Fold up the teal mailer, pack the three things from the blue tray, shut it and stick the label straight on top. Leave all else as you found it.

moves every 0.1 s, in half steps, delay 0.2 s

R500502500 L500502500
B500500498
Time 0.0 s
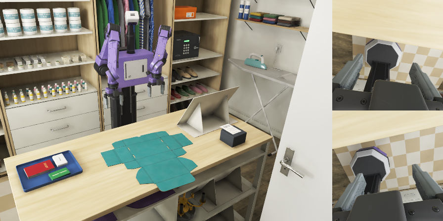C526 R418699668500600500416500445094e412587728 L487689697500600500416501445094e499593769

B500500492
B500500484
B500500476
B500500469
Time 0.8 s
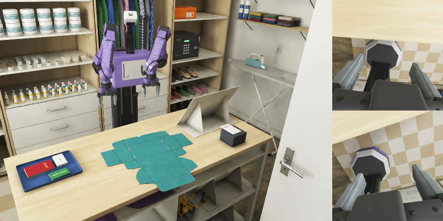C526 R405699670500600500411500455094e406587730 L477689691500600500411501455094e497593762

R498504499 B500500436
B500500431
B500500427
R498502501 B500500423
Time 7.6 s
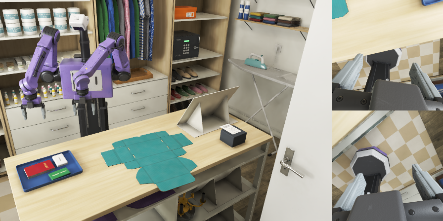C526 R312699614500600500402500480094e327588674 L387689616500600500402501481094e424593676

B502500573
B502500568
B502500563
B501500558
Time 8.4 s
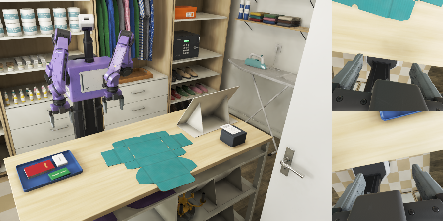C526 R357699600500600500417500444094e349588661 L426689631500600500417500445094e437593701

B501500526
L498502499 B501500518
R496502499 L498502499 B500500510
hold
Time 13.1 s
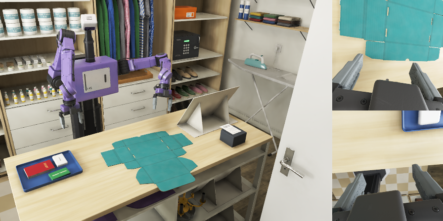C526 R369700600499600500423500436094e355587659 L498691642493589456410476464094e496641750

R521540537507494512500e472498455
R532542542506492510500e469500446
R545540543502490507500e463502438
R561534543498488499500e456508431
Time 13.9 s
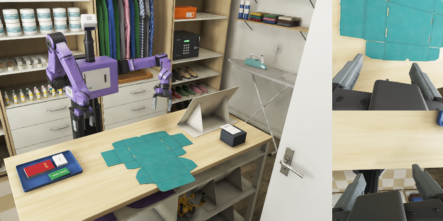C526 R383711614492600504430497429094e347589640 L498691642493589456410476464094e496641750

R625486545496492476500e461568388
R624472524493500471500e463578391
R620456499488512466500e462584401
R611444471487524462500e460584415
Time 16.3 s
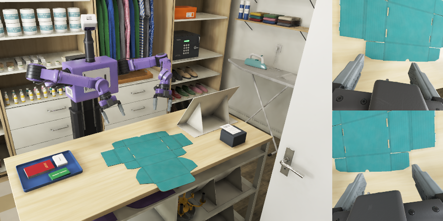C526 R432692606540589480419524447077e330623600 L498692641493589456410476464074e496641749

R538606427500500500460e541558480 L539606430500498500460
R535612429500500500477e540562482 L537612431500498500480
R526606447e537554487 L528606448
R517596467 L517596467
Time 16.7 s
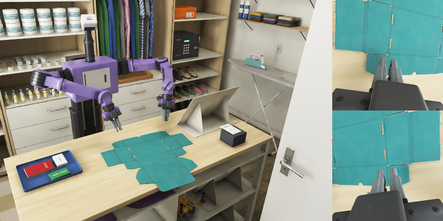C526 R438707595539590480419523447000e337630597 L504707630493590456410476464000e496644738

R508582484 L508582486
R502568494 L503568497
R499544498 L502544501
R498522499 L500522500
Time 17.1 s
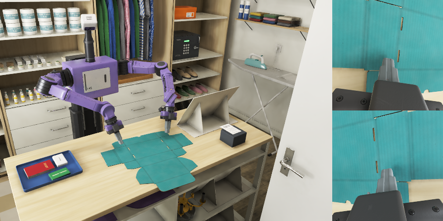C526 R441723589539590480419523447000e343639595 L507723624494590457410476463000e496651728

hold
hold
hold
R499510502 L502510501e501506504
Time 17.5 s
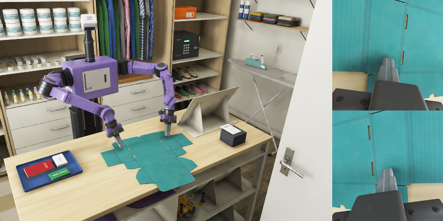C526 R441727589539590480419523447000e344641595 L507727624494590456410476463000e496653727

R499516502501500498500 L500518500
R499522502 L500524500500502500500
R502522501 L499524498
R500516500 L498516499
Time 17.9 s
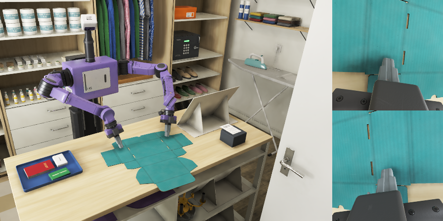C526 R441729590540590480419524447000e345642595 L507729624494590456410476463000e496655727

R498510501 L496512501
R495510503502500501500 L493512502502500501500
R493508504504498501500 L490512506504498501500
R488508505505498503500 L483512508
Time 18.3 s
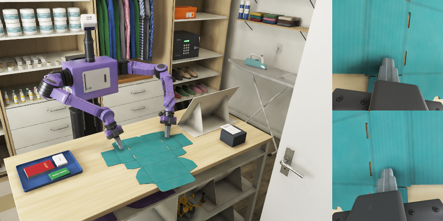C526 R441730590540589480419524447000e345643595 L507730624494589456410476464000e495656727

R484510504505498503500 L479512511505498503500
R482510504505498503500 L476512512507498504500
R480510505505496503500e476502496 L473512516507496506500
R476510506507496504500e476504496 L471514517507496506500
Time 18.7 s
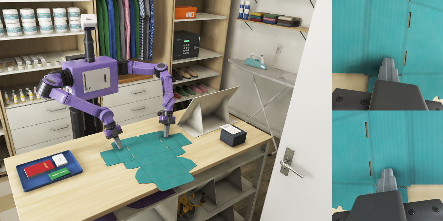C526 R439730590540590482419525446000e344643595 L505730626494590457410477463000e496655727

R473510507507496506500e476502496 L466514518509496506500
R471510507509496506500 L464514519509496506500
R471512509509494506500 L461514521511496507500
R469512508511494507500 L458514524511496507500e501490511
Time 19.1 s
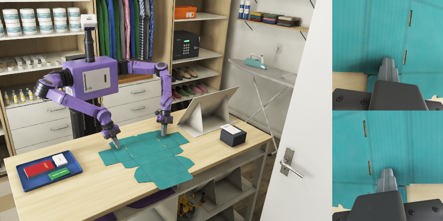C526 R435730591538591486420525445000e340643594 L501730628493591460412476459000e496653728

R466512510511494507500 L457514524513494507500e501496504
R464512509511494507500 L454516525513494507500e500492506
R464512511511494507500 L454516525513494507500e500492506
R464512511511494507500 L452516527512494509500e500490506
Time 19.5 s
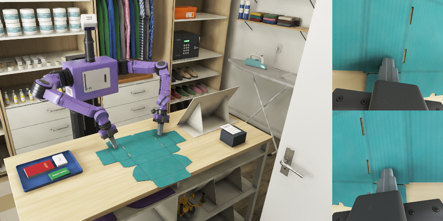C526 R431730593536593493421526444000e336644593 L495730632492593465414476455000e496651730

R462514511510494509500 L451516528512494509500
R462514511510494509500 L452516527512494509500
R462514511510494509500 L452516527512494509500
R464514511510492509500 L452516527513494507500
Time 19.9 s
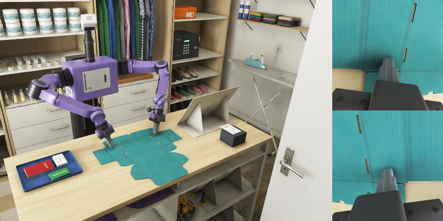C526 R425731595533594499423526442000e331644593 L487730636489595470417475451000e496650731

R464514511510492509500 L450516526512494509500
R464514511510494509500 L452518527510494509500
R464514509510494509500 L452518525510494509500
R466514510510494509500 L454518525510496509500
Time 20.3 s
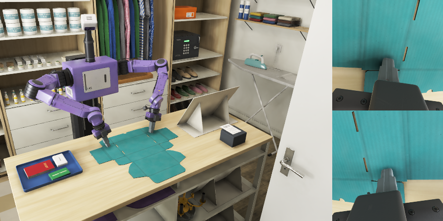C526 R419731597529596506424527441000e328645593 L480731640487596475420475446000e496647731

R469514508508494508500 L455518523511496507500e500500500
R469514508508494508500 L457518522511496507500
R471514509508494508500 L459518522508496508500
R473516507509496506500 L463518521508496508500
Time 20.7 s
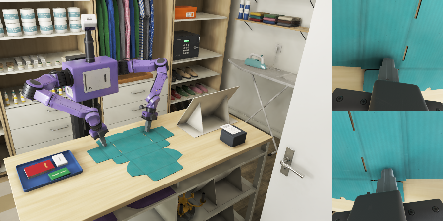C526 R414731598525596511425527440000e324645593 L474731644484597479422475442000e496646731

R475516508507496506500 L466518518506496508500
R477516508 L469518517507496506500
R480516507 L471518515
R482514506501498502500 L474518512503498503500
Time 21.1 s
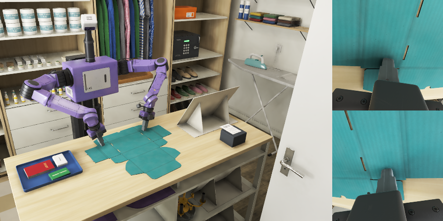C526 R410731599522596516426527439000e322645593 L469731647482597482425474439000e496646731

R484514504501498502500 L477518510
R487514503 L481518508
L486518507
R493516502
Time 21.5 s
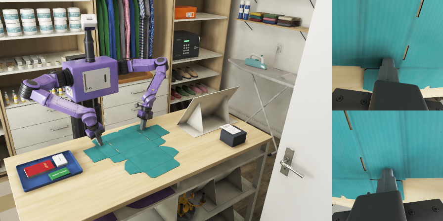C526 R408731600521596516426527438000e320645594 L466731648482597482426474438000e496645732

R496514501 L491516504
R496504501 L491506504
R496492501e491498502 L491494504
R496476501 L493478502
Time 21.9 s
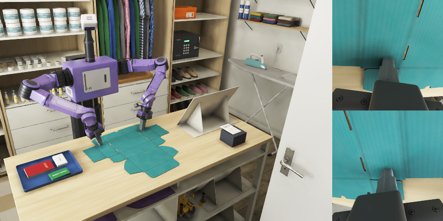C526 R408731600521596516427527438000e320645594 L465731649481597482426474438000e496644732

R498462501 L498464501
R500466500 L500468500
L500484500500498500500e500496506
Le501500504
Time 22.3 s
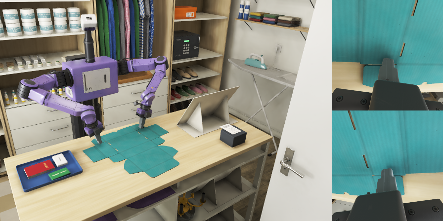C526 R407727600521596517426526438000e318644594 L464727649481597483426474438000e495643733

hold
R500504500 L500504500
R501502498 L502502499
R509496482497498503500 L519496491503500497500
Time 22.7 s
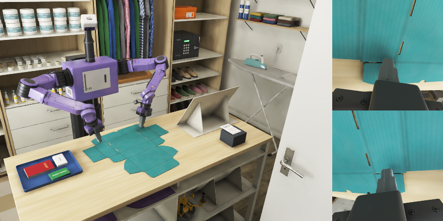C526 R407725600520596517426526438000e318643594 L464726649481597483426474437000e496642733

R521490458494498507500 L542488476506500493500
R539480423491500512500e557484496 L576480454509500490500
R552472398488500515500e577482498 L601472438512500487500
R561466380485500519500e597486501 L618466428515500483500
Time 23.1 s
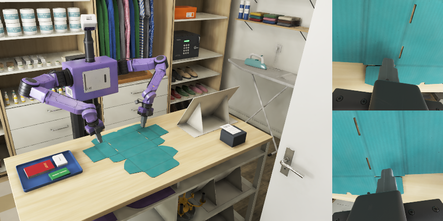C526 R409724596518597515426523437000e320642594 L468724647483597485426477437000e495642732

R566464375485500519500 L623464425515502481500
R564476376485500519500 L623476425515502481500e466510408
R559496385485500517500 L616494429513500483500
R543530414487500511500 L586528448510500486500
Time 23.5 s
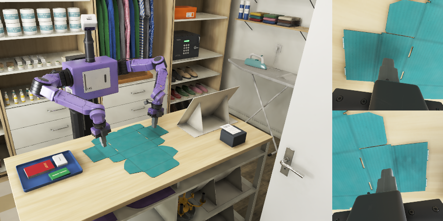C526 R419718575507600507424510435000e336640594 L489718634492600494424490436000e492640720

R528560448490500508500 L554558467
R511572474 L524574486502500494500
R503568490 L507570496
R499548498 L502548501
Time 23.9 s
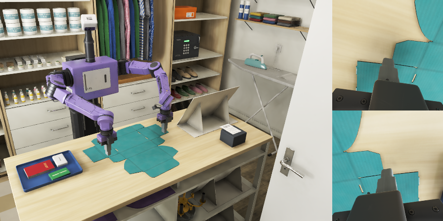C526 R427723561500600501424500435000e354645597 L503723625498600500423499436000e486646705

hold
hold
L500504500
hold
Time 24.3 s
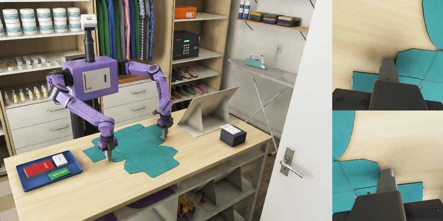C526 R427730561499600500424500435000e357650598 L504730625499600500423500436000e485650703

hold
R501506498 L501506498
R501510498501502498500e495508497 L501510498501500498500
R501512496 L501514498
R499514496 L502516499
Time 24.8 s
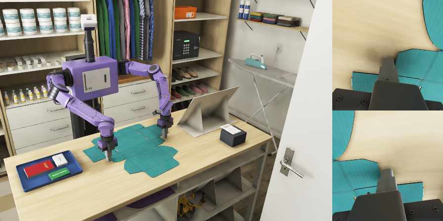C526 R427730561500600500424499435000e357650597 L504730625500600500423499436000e485651703

R501514496 L502516499
R500514500 L502514501
L500514500
hold
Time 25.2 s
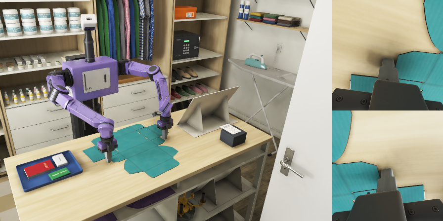C526 R427732560500600500423500436000e356652597 L504732625500600500423500436000e484652702

hold
R507508506 L495510495
R512506509 L490506491
R515504512502500501500 L487506488e497500495
R514504510 L487504486e497502495
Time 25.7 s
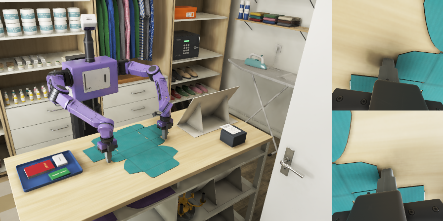C526 R427732560500600499423500436000e357652597 L504732625501600500423500436000e484652702

R509504506 L490504491
L490504491
hold
hold
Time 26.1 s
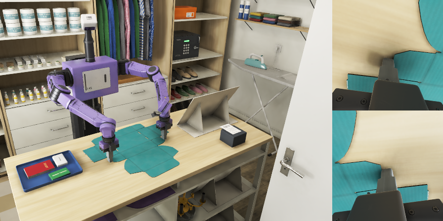C526 R429732562500600500423500436000e358652598 L503732624501600501423501436000e483652701

R507500504506500491500 L490502491494500509500
R507498504512500485500 L492500492488500515500
R507494504518500478500 L492496492482500522500
R507492506521500475500 L491492494477500525500
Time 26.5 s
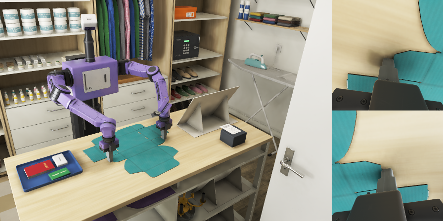C526 R429732561500600500423500436000e358652598 L503732624501600501423501436000e483652701

R508488508524500471500 L491488494474500528500
R508486508527500470500 L489484493473500532500
R511480511527500468500 L486480490473500532500
R515480514528500466500 L483478487472500534500
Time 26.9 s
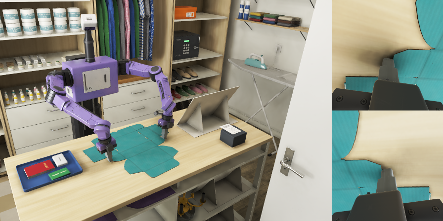C526 R429731561513599511424517437000e352653596 L502731623488599489424484437000e487654707

R522478518530500466500 L476478481472500534500
R527478524530500465500 L469478475470500535500e512530524
R535482530530500465500 L461482469470500535500
R538486529527500468500e490532499 L463488467473500532500
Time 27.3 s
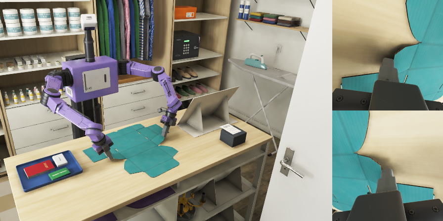C526 R430727562531591526430541441000e346656594 L501727623470592474430460441000e491656713

R526488517518500478500 L477490477482500522500
L489494489491500512500
hold
hold
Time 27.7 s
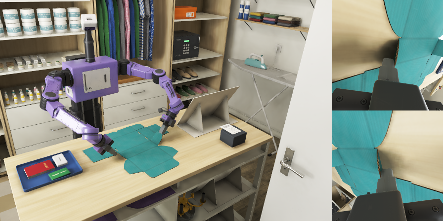C526 R436724567547579540440561449000e344662594 L495724618454580461439439449000e492662716

hold
R508496508503500495500 L489496493497500505500
R518490517506500491500 L477490484494500509500
R530486527506500491500 L466486472494500509500
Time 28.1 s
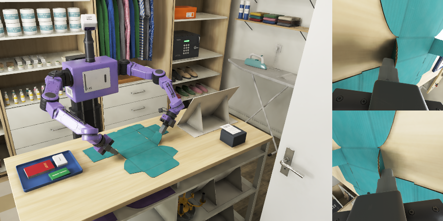C526 R436723567548578541440563450000e344662594 L495723617452578460440437450000e491662716

R537488533 L461486467
R542494536500500500500 L456492464
R546502539497500503500 L456502462501500496500
R546514537494500509500 L454514461506500491500
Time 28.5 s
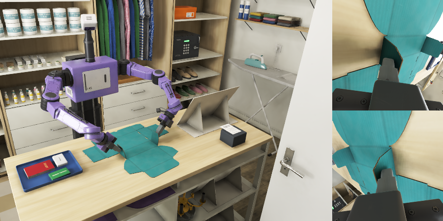C526 R441721572551574543443567452000e345662594 L489720613449575457443433452000e491663714

R544522536491500512500 L456524464510500486500
R546528539488500515500 L454526461512500485500
R546528539485500517500e549490517 L453528461515498483500e469490453
R539532531485500517500 L463532467515498483500
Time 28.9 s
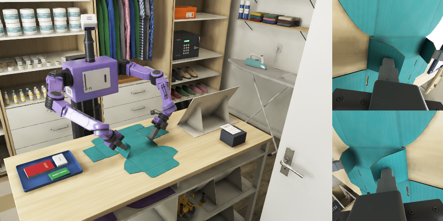C526 R449723578547579540440562450000e351661595 L481723606453579461439439449000e488661708

R525538521488500513500 L477538479512500485500
R512536509492500508500 L490536491
R505528503 L495530497
R502518501
